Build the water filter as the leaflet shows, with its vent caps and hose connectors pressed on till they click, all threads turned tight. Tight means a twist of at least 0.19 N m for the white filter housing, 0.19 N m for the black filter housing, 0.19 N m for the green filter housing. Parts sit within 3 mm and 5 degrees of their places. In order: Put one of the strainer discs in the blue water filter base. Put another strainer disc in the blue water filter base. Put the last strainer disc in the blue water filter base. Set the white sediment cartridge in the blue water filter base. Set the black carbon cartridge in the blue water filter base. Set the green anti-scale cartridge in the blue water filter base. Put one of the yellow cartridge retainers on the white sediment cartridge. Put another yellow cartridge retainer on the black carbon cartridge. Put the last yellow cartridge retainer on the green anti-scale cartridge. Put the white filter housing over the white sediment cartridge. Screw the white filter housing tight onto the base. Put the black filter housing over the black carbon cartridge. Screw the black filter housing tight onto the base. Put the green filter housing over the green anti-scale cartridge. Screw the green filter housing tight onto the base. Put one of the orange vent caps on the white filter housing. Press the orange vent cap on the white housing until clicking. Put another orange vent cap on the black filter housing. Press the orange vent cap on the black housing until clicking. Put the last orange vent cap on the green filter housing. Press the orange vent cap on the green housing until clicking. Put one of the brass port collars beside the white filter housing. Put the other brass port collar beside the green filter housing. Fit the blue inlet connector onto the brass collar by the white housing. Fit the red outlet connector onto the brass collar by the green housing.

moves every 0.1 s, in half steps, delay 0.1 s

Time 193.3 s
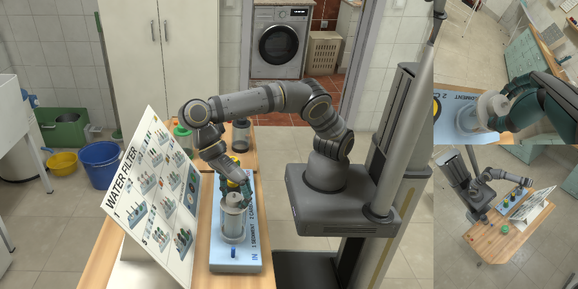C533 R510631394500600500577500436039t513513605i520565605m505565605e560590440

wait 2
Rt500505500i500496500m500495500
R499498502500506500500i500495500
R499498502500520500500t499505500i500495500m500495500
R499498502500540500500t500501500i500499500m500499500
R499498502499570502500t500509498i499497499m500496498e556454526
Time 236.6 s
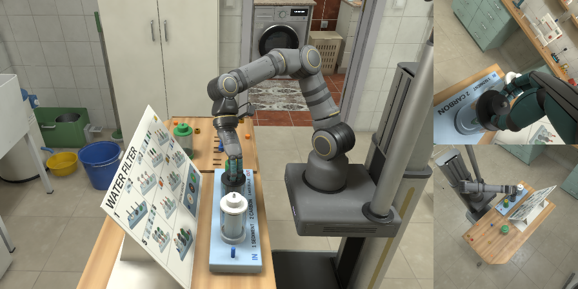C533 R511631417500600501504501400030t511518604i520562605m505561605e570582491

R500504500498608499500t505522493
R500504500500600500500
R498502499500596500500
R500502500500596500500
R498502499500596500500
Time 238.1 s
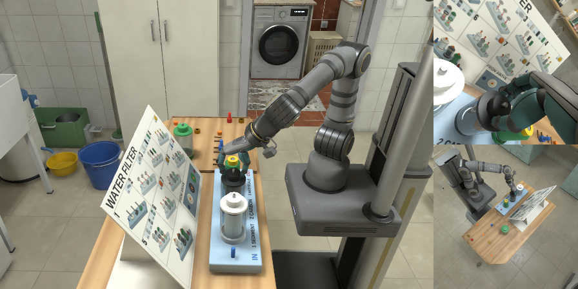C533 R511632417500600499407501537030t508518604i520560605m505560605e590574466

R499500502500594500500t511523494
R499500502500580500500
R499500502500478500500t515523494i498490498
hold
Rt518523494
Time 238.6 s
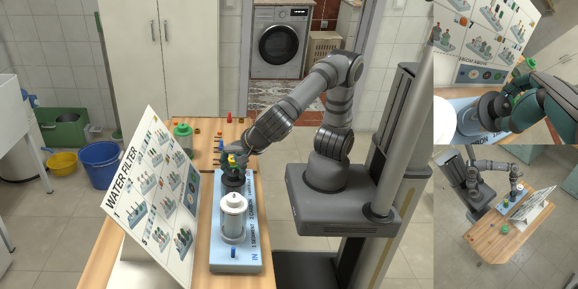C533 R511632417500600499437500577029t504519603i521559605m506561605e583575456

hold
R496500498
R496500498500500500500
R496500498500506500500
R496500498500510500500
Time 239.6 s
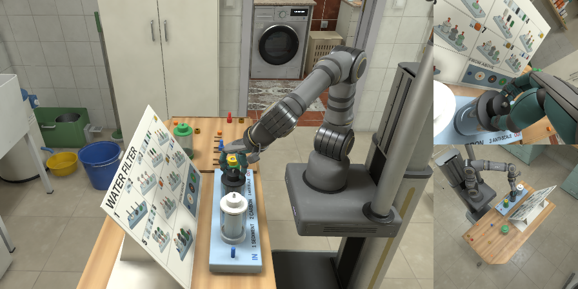C533 R511632417500600500424500565030t510518604i520560605m505560605e586575460

R497500501501498498500
hold
hold
R497500501500500500500
hold
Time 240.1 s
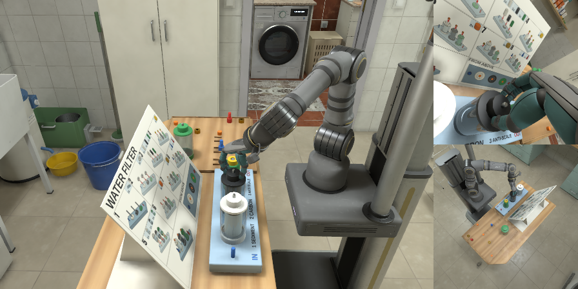C533 R511632417500600500424500565030t509518604i520560605m505560605e586575460

R497500501500500500500
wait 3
Rt509515497i499493499m500494498
Rt502502500i500499500m500499500
R497500501500500500500t500499500i500501500m500501500
R497496501500498500500t500499500i500502500m500501500
R499486502t501499500i500502500m500502500
R499472502t501498500i500503500m500503500
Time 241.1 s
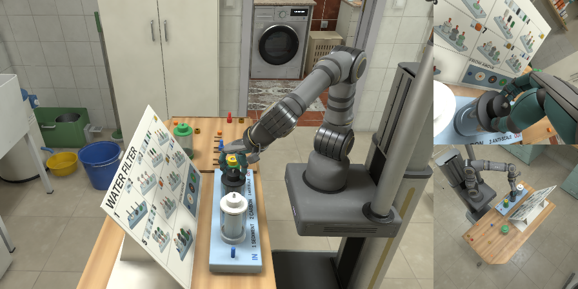C533 R511632417500600500423500564034t508515604i520562605m505561605e586574460

R494452504t502494500i500505500m500506500
R485438509500496500500t503497500i500502500m500503500
R461434522500492500500t503495500i500505500m500505500
R436440539500486500500t502498500
R410454562500480500500
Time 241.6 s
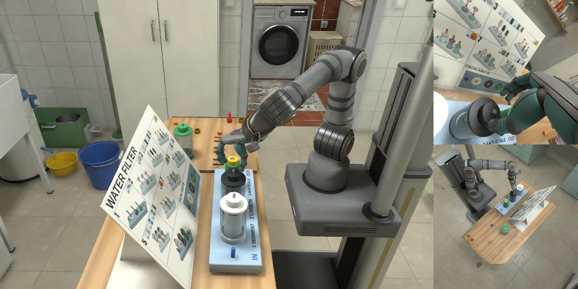C533 R510624418500600500422500562043t511511604i520566605m505567605e586574461

R395466580500474500500
R392478598500466500500
R395488610500462500500
R401496620499456502500
R411502627499454502500
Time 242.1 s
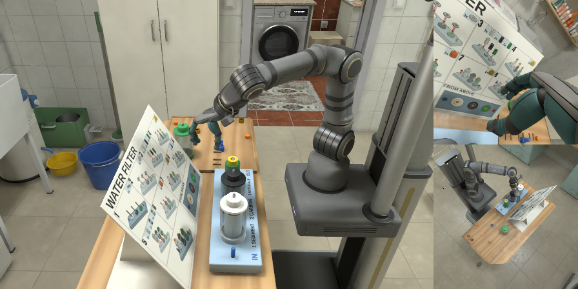C533 R492617432501600500412501548047t512509604i520569605m505569605e583575462

R422506633499452502500
R432510640499452502500
R443516645499454502500
R454520648499456502500
R465524649501460503500
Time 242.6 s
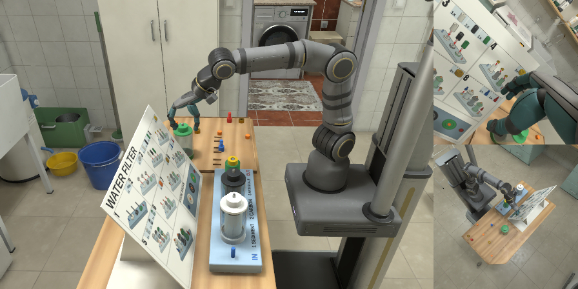C533 R477619457501600499402501519047t512509604i520569605m505569605e580575465

R473530646501464503500
R484534631501470503500
R491540612499478502500
R496540582500484500500
R497536554500490500500
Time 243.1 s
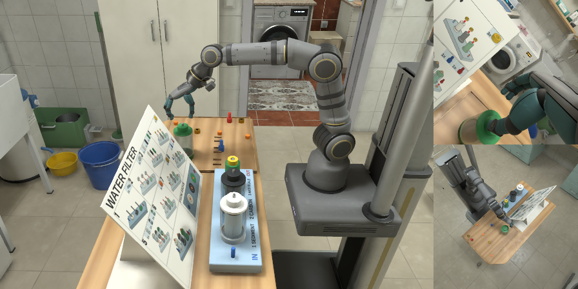C533 R472624483500600499400500497047t512509604i520569605m505569605e574576468

R500526529
R500516513
hold
hold
hold
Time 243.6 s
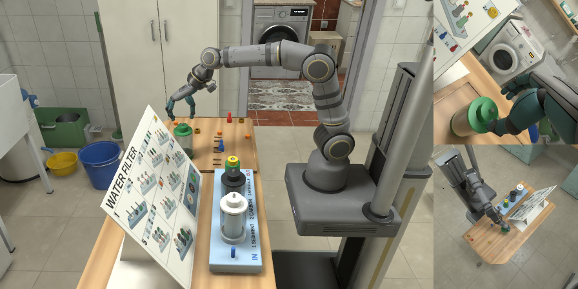C533 R472629490500600499400500493047t512509604i520569605m505569605e572577470

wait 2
R500508500
R500516500
R500528500
R500536500
R500538500
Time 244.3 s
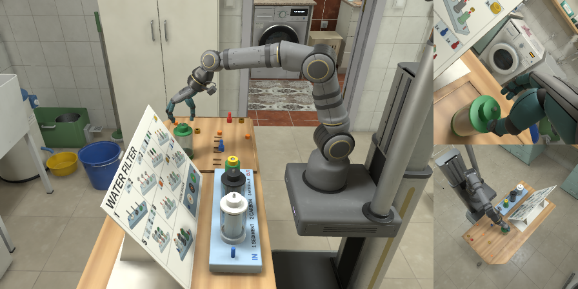C533 R472632490500600500400500493047t512509604i520569605m505569605e572577470

R497536501t501504500i500497500m500497500
R499526502500498500500i500499500m500499500
R499518502t501509500i500496500m500497500
Rt500504500i500496500m500496500
Rt500504500i500495500m500495500
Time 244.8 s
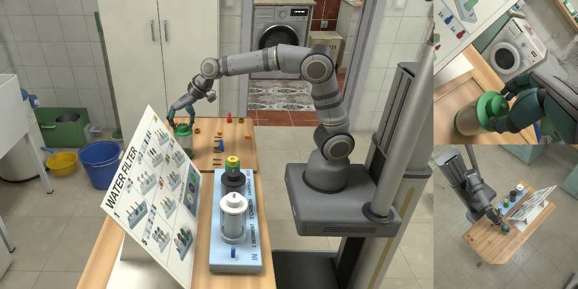C533 R472637490500600500400500492039t513515604i520567605m505567605e571578470

Rt500503500i500495500m500495500
Rt500503500i500495500m500495500
Rt500499500i500499500m500499500
Rt500506499i500498499m500498499
R500490500t501513497i499495499m500496498
R500476500t501517496i499493499m500494498
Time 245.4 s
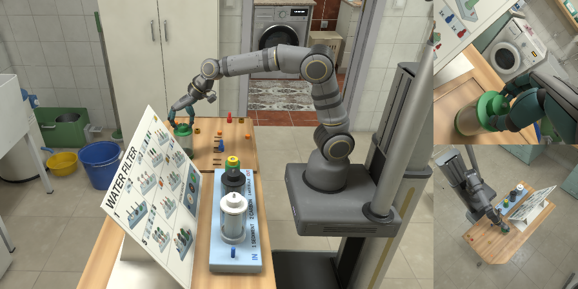C533 R472638490500600500400500492033t513517604i520562605m505562605e571578470

R499452497500492500500i499493499
R502432495500484500500i499491498m500492498
R505416485500470500500t501515497
R512410475500460500500
R516414465500452500500
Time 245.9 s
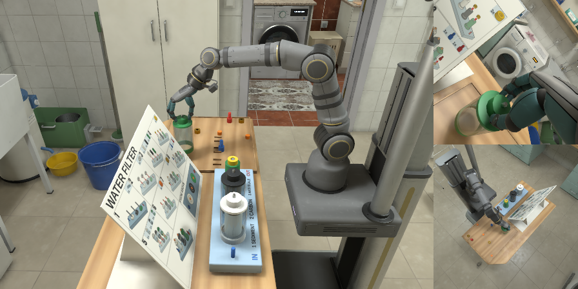C533 R473628489500600500401500483031t513518604i520561605m505562605e571577470

R519424458500448500500
R521436455499446502500
R522444453500446500500
R523452454498446499500
R525458454498446499500
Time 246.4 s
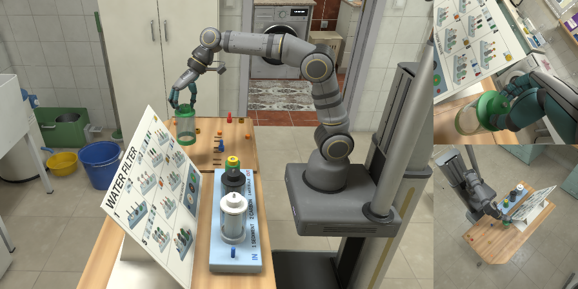C533 R476614481500600500413500451031t513518604i520561605m505561605e571577471

R525464454498446499500
R527468455500446500500
R527472455500448500500
R529474456500448500500
R529476456498448499500
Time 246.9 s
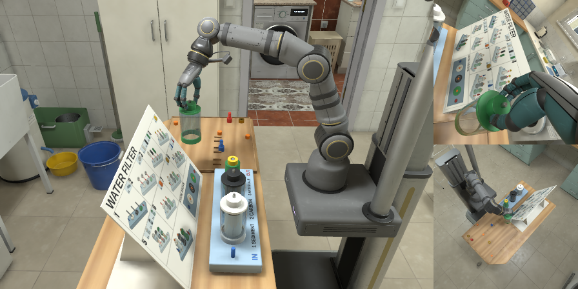C533 R481608472500600500435500424031t513518604i520561605m505561605e569578472

R531478457498446499500
R531480457498446499500
R535482457500446500500
R535484457500446500500
R538486456500446500500
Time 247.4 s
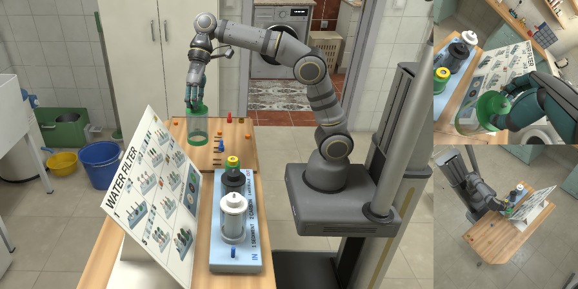C533 R487604463500600500465500406031t513518604i520561605m505561605e566579472

R540486455500446500500
R543486454498446499500
R548488452498446499500
R551490451498448499500
R558492450500448500500
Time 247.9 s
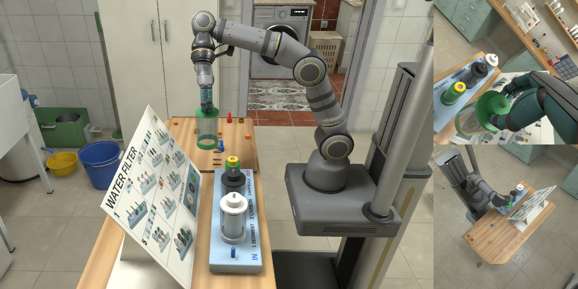C533 R495602454500600500500500400031t513518604i520561605m505561605e565580471

R563494448500448500500
R571498446500452500500
R572504449501458498500
R562510460501468498500
R548514471501476498500
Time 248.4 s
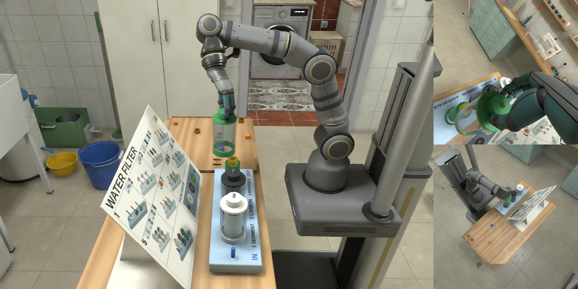C533 R507601444500600500531500405031t513518604i520561605m505561605e570578468

R530512483
hold
hold
hold
hold
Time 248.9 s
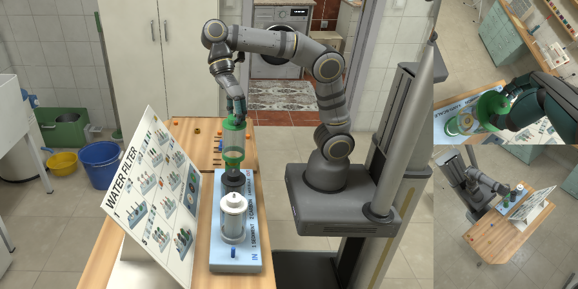C533 R512603441500600501539500408031t513518604i520561605m505561605e574576467

R498502504
R498506504500498500500
R498512504500496500500
R497518501500490500500
R497528501500484500500
R497538501500480500500
R499546502500476500500
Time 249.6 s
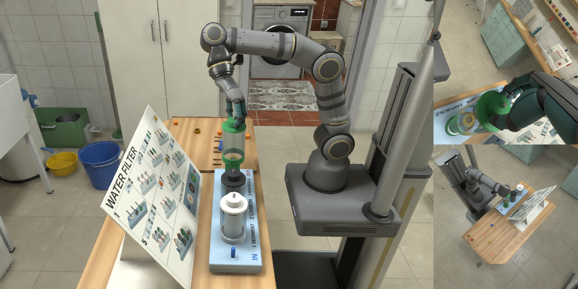C533 R512606441500600501542500409031t513518604i520561605m505561605e574576467

R499552502500472500500
R500554500500470500500
R500556500500468500500
R499556502502468501500
R499554502500470500500
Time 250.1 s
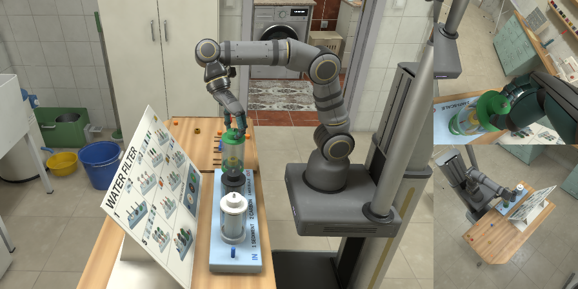C533 R512616441500600501557501418031t513518604i520561605m505561605e571577467

R499550502500472500500
R500544500500476500500
R499536502500480500500e490504489
R499526502500484500500
R499516502
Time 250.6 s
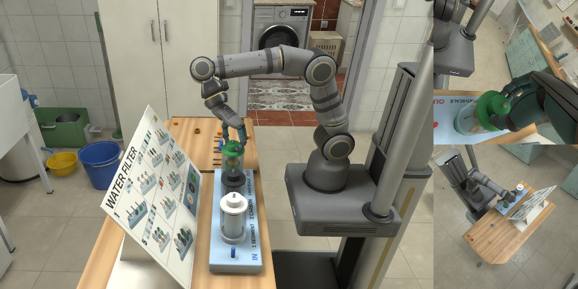C533 R512625441500600501571501430031t513518604i520561605m505561605e568578466

hold
hold
hold
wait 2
R499502502
R499504502
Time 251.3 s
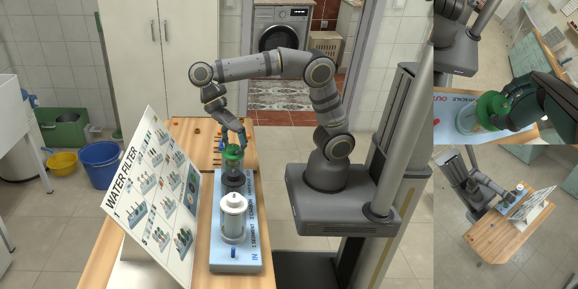C533 R512627441500600501574501433031t513518604i520561605m505561605e568579465

R499506502
R500508500
R502508501501502498500
R502506501501516498500
R501502503500536500500
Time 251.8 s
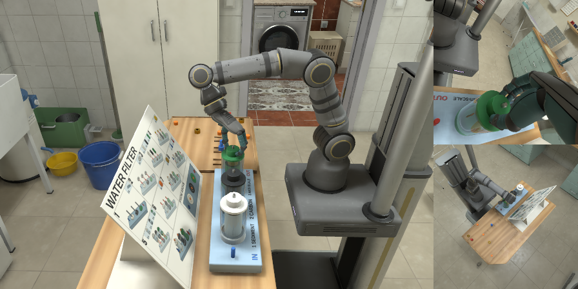C533 R512629441500600501574501433031t513518604i520561605m505561605e568579465

R499500502500570500500
R499498502500604500500
R501498503500628500500
R501498503500642500500
R501498503500646500500t502516496
